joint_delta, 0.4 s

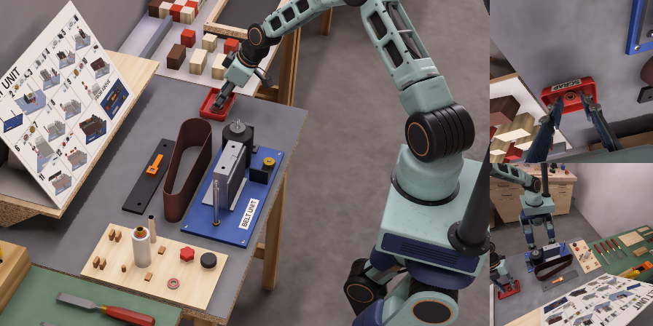R joints 48 57 21 87 -6 18 -34, 614 -308 18, 42 0 -91, 0 100 0, 40. Torso joints 404. Base. Camera 96 1234 1400, 19 -68 -71, -95 -30 3

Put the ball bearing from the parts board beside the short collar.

R510470505525503505502500 B500500500
